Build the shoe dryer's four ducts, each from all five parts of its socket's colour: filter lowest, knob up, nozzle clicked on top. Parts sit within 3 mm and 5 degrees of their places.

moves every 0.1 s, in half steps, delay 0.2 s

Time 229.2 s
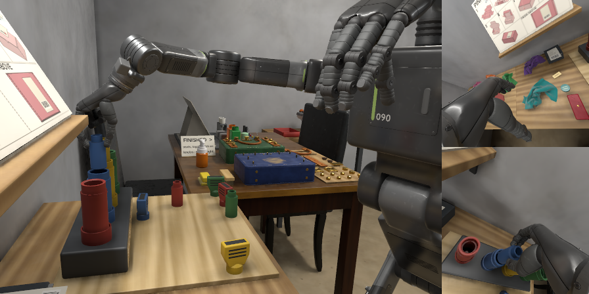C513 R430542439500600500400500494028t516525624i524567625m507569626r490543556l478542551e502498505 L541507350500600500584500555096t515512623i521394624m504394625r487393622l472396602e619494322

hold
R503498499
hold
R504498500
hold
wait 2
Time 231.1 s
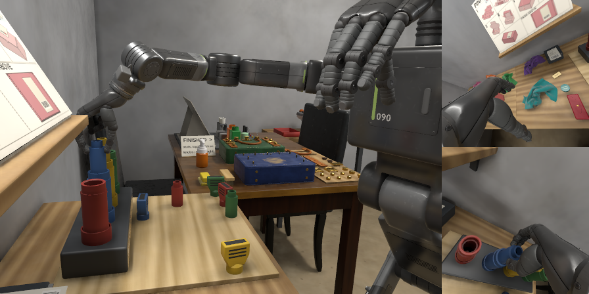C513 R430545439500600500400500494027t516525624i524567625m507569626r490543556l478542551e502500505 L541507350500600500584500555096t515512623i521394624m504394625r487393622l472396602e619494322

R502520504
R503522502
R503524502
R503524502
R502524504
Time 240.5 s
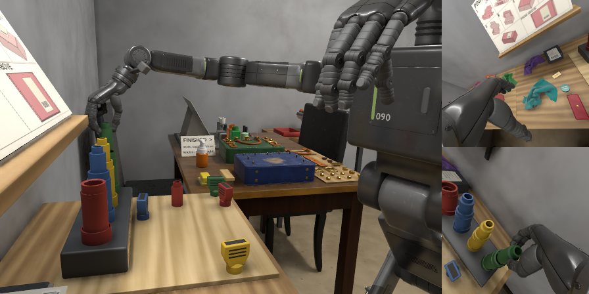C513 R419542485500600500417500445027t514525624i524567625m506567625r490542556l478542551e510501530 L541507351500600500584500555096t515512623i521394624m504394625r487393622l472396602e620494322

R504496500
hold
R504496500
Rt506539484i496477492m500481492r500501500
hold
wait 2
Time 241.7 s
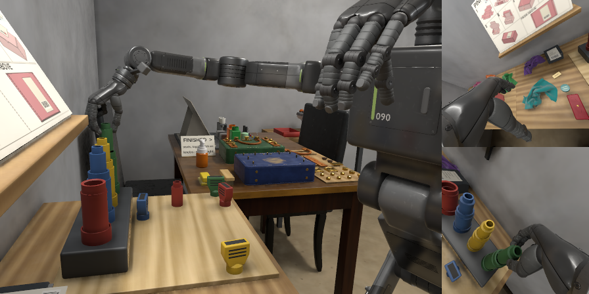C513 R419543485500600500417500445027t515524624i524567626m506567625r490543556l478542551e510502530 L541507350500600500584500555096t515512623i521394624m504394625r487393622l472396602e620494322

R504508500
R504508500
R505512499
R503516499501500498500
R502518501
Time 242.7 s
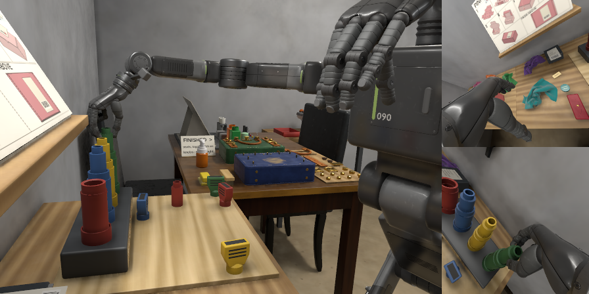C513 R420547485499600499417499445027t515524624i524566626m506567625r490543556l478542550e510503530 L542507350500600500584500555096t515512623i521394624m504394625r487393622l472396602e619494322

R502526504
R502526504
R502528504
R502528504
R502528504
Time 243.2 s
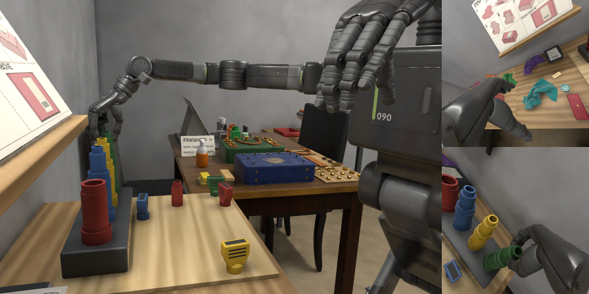C513 R419549485499600499417499445027t515524624i524566626m506566625r490543556l478542551e510504530 L542507350500600500584500555096t515512623i521394624m504394625r487393622l472396602e619494322

Rt504539483i497479492
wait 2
R503514502t503531489i498485495m499486494
R502504501t501511498i499495499m500495499
R500500500t500499500i500501500m501500500
R501498498t500499500i500501500m501501500
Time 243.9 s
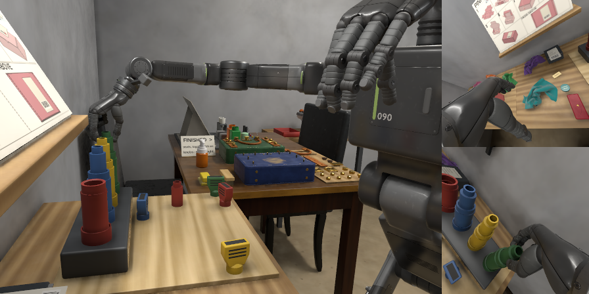C513 R420549485499600499416499445027t515524624i524566625m506566625r490543556l478542551e510504530 L542507350500600500584500555096t515512623i521394624m504394625r487393622l472396602e619494322

R503498499t500499500i500502500m500502500
Rt500499500i500502500m500503500
Rt500496500i500506500m500506500r500499501l500499501
R504492500t500491499i500510500m500511500r500498504l501497503
R506472501t500492500i500510500r500499504l500499504
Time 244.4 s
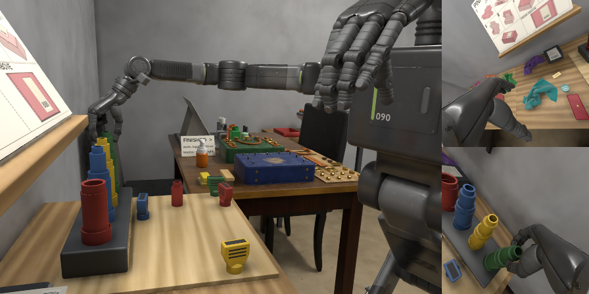C513 R419549485500600500417500445034t515520624i524569625m507569625r490543556l478542551e510504530 L541507351500600500584500555096t515512623i521394624m504394625r487393622l472396602e619494322

R509446501t500495500r500499507l500499503
R521420503500498500500t500499500l500500505e510470515
R539412509500496500500m500501500r500499505
R567420521500494500500t500501500l501500504
R590442528500492500500
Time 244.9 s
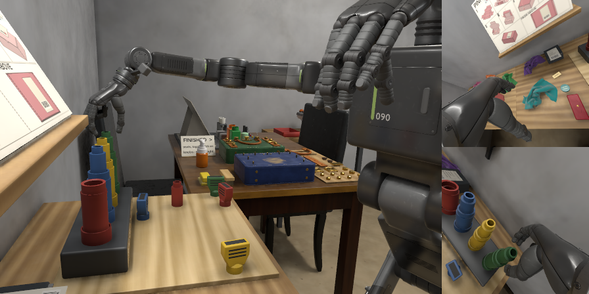C513 R421539486500600500417500444052t515513624i524580625m506580625r490541564l478539556e512499533 L541507350500600500584500555096t515512623i521394624m504394625r487393622l472396602e620493322

R606472533500490500500
R610498534500488500500
R609526533501488498500
R601544530499488497500
R590566526499490497500
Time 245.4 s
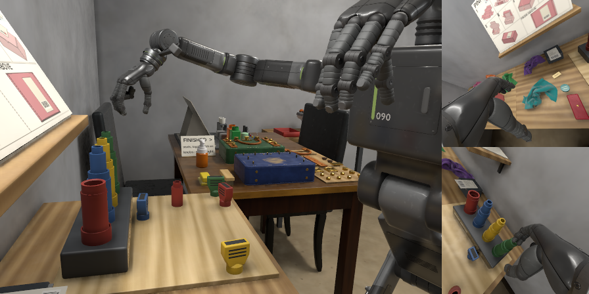C513 R444530493499600500421499438052t515513624i524580625m507580625r490540566l479539559e527502552 L541507351500600500584500555096t515512623i521394624m504394625r487393622l472396602e620493322

R578582521498492499500
R562594516500494500500
R547602514e542508527
R534608509501496498500e525508517
R525610505e511506509
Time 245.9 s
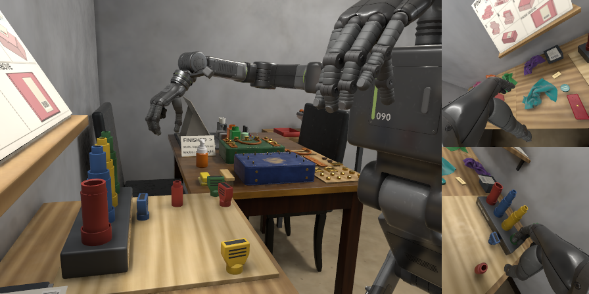C513 R463549499499600500426499433052t515513624i524580625m507580625r490540566l479539559e543504564 L541507351500600500584500555096t515512623i521394624m504394625r487393622l472396602e619494322

R517606503e501500503
R511596502500498500500e491500495
R505574499e486500492
R503556499e486502492
R501530498e491502495
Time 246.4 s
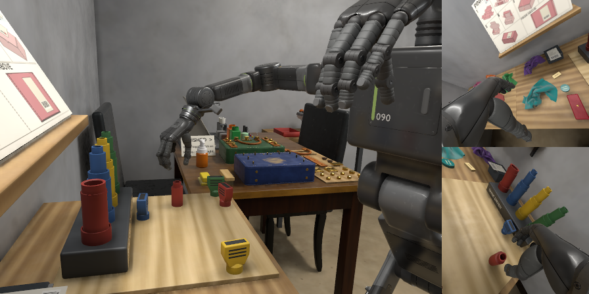C513 R468575501500600500427500431052t515513624i524580625m507580625r490540566l479539559e542505564 L541507351500600500584500555096t515512623i521394624m504394625r487393622l472396602e619494322

hold
hold
hold
hold
hold
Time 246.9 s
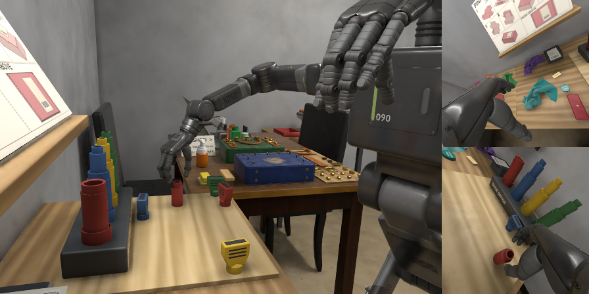C513 R468581501500600500428500431052t515513624i524580625m507580625r490540566l479539559e541505563 L541507351500600500584500555096t515512623i521394624m504394625r487393622l472396602e619494322

hold
hold
R499498497
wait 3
R502520501t500503500i500497500m500498500
R502540501t500505500i500495500m500495500
R503546499i500495500
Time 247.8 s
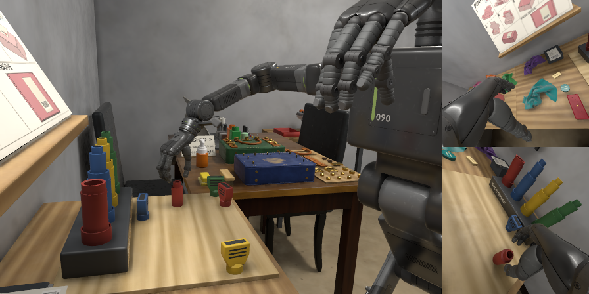C513 R467581501500600500427500431051t515513624i524580625m507580625r490540566l479539559e541506563 L541507351500600500584500555096t515512623i521394624m504394625r487393622l472396602e619494322

R499534497t500504500i500495500m500496500
R501518498t500504500i500495500m500496500
Ri500495500m500496500
Rt500504500i500495500m500496500
R503498499t500504500i500495500m500496500
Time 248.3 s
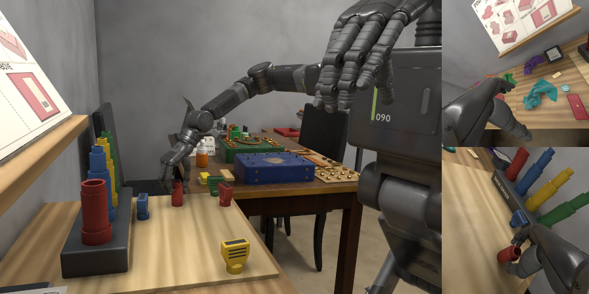C513 R467590501500600500428500431038t515520624i524572625m506573625r490540566l479539559e538506561 L541507351500600500584500555096t515512623i521394624m504394625r487393622l472396602e619494322

Ri500495500m500496500
Rt500499500i500499500m500496500
Rm500496501
R500484496t500507499i499495499m500498500
R500460493t502524494i498488497m499492497r500500498l500500499
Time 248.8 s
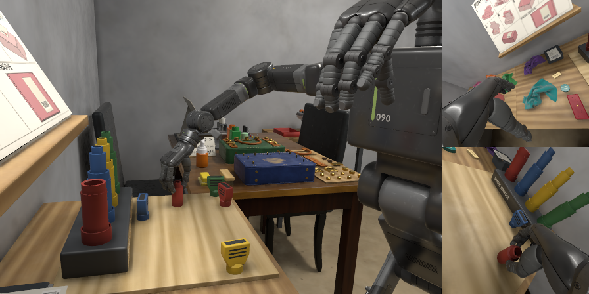C513 R467590501500600500428500431032t515521624i524568626m506568625r490540566l479539559e538506561 L541507351500600500583500555096t515512623i521394624m504394625r487393622l472396602e619494322

R493436477t502532490i498484495m499489494r500500497l500500497
R485422456500498500500
R475418429500496500500i498484495m500487495r500500497
R468428413500494500500r500500497l501501498
R464438404500494500500l501501498e438496456
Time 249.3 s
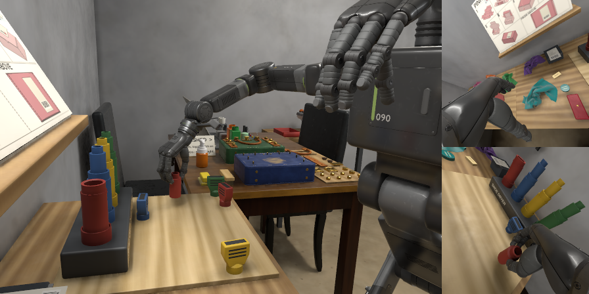C513 R465577495500600500428500431027t515524624i524566625m506567625r490540563l479539556e537506560 L541507351500600500584500555096t515512623i521394624m504394625r487393622l472396602e619494322

R462440400500494500500t504528491r500500497l501501498e432492445
R462440400500494500500l500500498e434486439
R463440398500494500500r500501497l500500498e435486433
R465438400499494502500
R465440400499494502500l500501498
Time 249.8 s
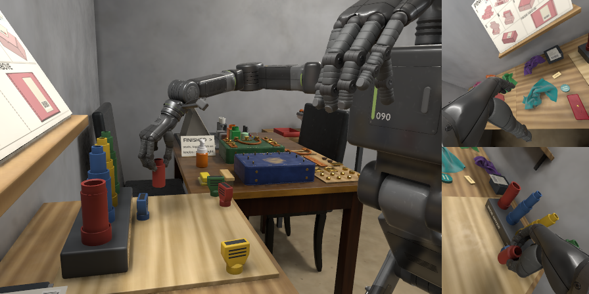C513 R456562472500600500432500427027t515524624i524566625m506567625r491540559l479540553e521504546 L541507351500600500583500555096t515512623i521394624m504394625r487393622l472396602e619494322

R464440401499494502500r499501499
R464440401500494500500
R465438402
R465438400501494503500r500501499e459472401
R465440402501494503500e468470397
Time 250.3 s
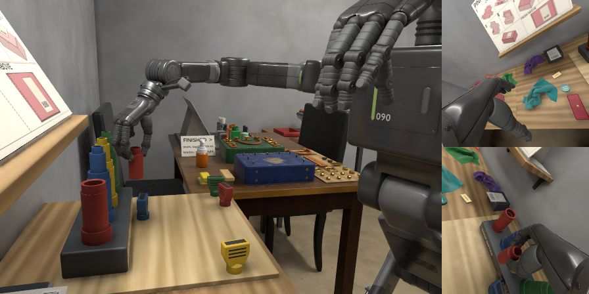C513 R447548447501600500436500423027t515524624i524566625m506567625r490541557l478541551e508500525 L541507351500600500584500555096t515512623i521394624m504394625r487393622l472396602e619494322

R465440402499494502500t503530489i497483494m500486494r500501499
R468458406500496500500t503534487i497481493m500485493r500501499
R470484417499496502500t504538485i497479493m499483493
R479514438499496502500t504539484i497478492m499482492
R489530468
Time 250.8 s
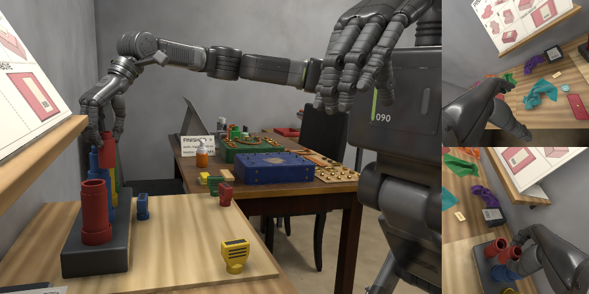C513 R438536423500600500439500421027t515524624i524566625m507567625r490543556l478541551e502495499 L541507350500600500583500555096t515512623i521394624m504394625r487393622l472396602e619494322

R498526492
hold
hold
hold
R503498499
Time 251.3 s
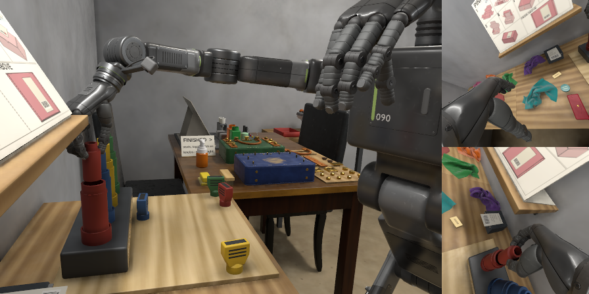C513 R435541417500600500440500420027t515524624i524566625m506567625r490543556l478541551e501497494 L541507350500600500584500555096t515512623i521394624m504394625r487393622l472396602e619494322

hold
hold
R503498502
hold
hold
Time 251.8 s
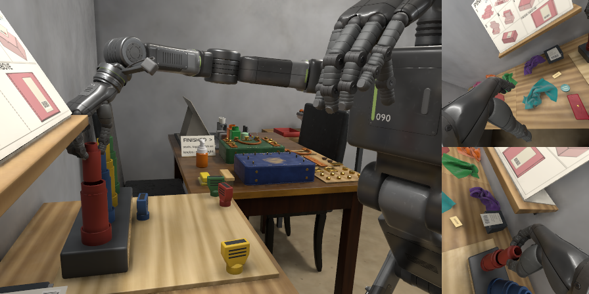C513 R435541416500600500440499420027t515524624i524566625m506567625r490543556l478541551e501498494 L541507350500600500583500555096t515512623i521394624m504394625r487393622l472396602e619494322

hold
R504498500
R505500499
R507500497
R507500497
R504500498
R503504499
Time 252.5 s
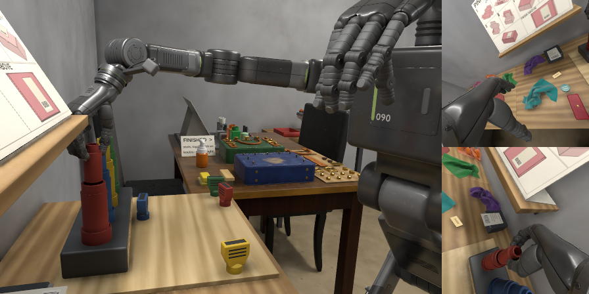C513 R436542416500600500440499420027t515524624i524566625m506567625r490543556l478541551e501498495 L541507350500600500584500555096t515512623i521394624m504394625r487393622l472396602e619494322

R502508501
R504510500
R502508501
R502512501
R502516501
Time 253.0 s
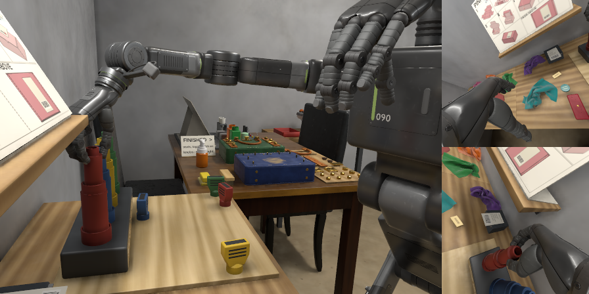C513 R436543416500600499440499420027t515524624i524566625m506567625r490543556l478541551e501499495 L541507350500600500584500555096t515512623i521394624m504394625r487393622l472396602e619494322

R502518501
R501520503
R500524504
R501526505
R501528505t506539484
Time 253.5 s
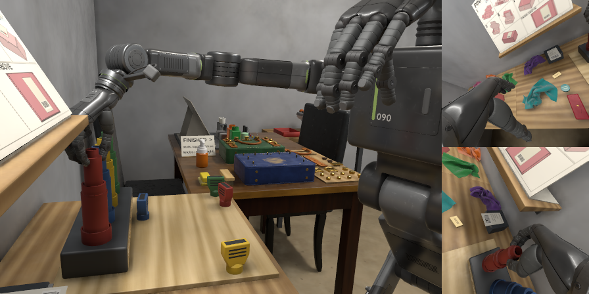C513 R436545416499600499440499420027t515524624i524566625m506567625r490543556l478541551e501500494 L541507350500600500584500555096t515512623i521394624m504394625r487393622l472396602e619494322

R500528504e500502500
R500530504e498506496
R500532504504500498500e499508495
R500536507
R500536507
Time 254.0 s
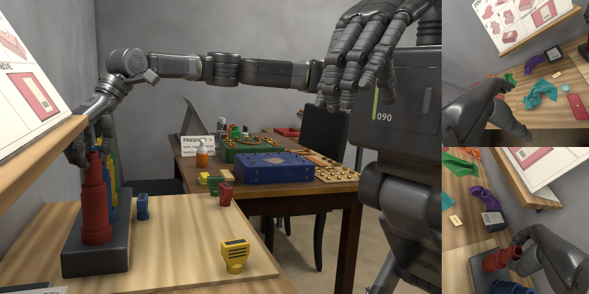C513 R436547416499600498440498420027t515524624i524566625m506566624r490543556l478541551e501500494 L542507350500600500584500555096t515512623i521394624m504394625r487393622l472396602e619494322

R500536507
R500536504t504540483
hold
R501528505
hold
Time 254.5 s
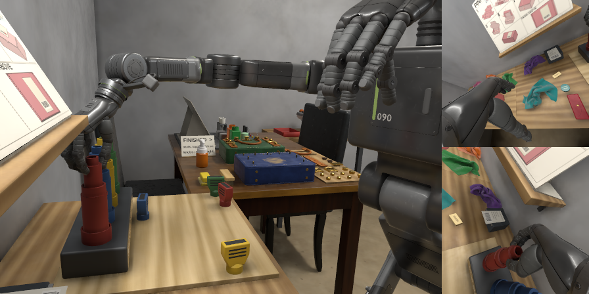C513 R435549416499600498440498420027t516524624i524566625m506566624r490543556l478541551e501501494 L542507350500600500584500555096t515512623i521394624m504394625r487393622l472396602e619494322

hold
R501516505t502521494i499489497m500491497
R502506504t500501500i500499500m500499500
R502502501t500499500i500501500m500501500
R502500501t500499500i499502500m500502500
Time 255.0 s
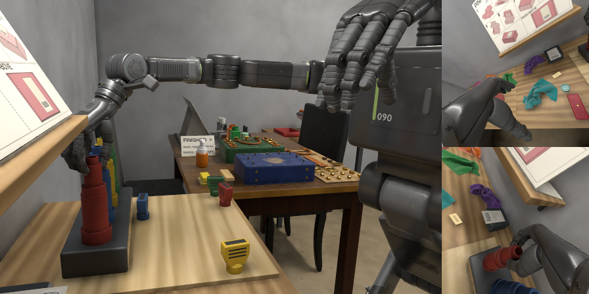C513 R435549416500600499440499420028t516523624i524566625m506566624r490543556l478541551e501501494 L542507350500600500583500555096t515512623i521394624m504394625r487393622l472396602e619494322

R503498502t500499500i499502500m500502500
R503492502t500499500i500503500m500503500
R503470502t500493500i500509500m500509501r500499504l500500502
R506446501m500509501l500499503
R520422502499496502500t500496500m500506501r500498507l501498506
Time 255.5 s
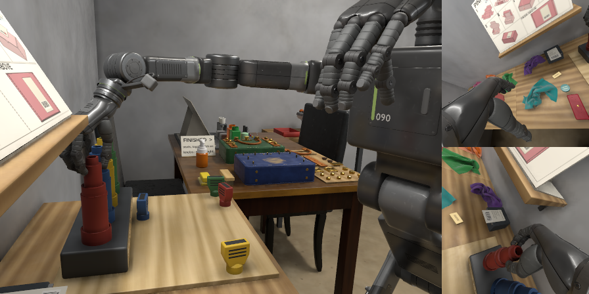C513 R435548416500600500440500420037t516519624i524571625m506571624r490543556l478541551e501500494 L541507350500600500584500555096t515512623i521394624m504394625r487393622l472396602e619494322

R540418510500490500500l500498505
R570442519500482500500r500500504l500500503e509470559
R596482527500476500500t500501500r500500502l500500502
R609516528500472500500r500500502
R611530529501470498500
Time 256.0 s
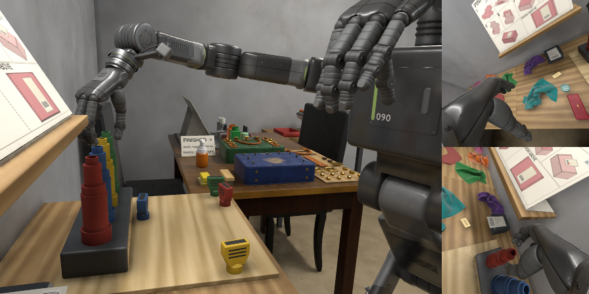C513 R447534419499600500449500414047t515515624i523577625m506577625r490541564l478540558e503493505 L541507350500600500584500555096t515512623i521394624m504394625r487393622l472396602e620493322

R610538526501470498500r500500502l500500501
R609540524501470498500
R607548515499468497500e516518551
R605556507499464497500
R597568493501462498500
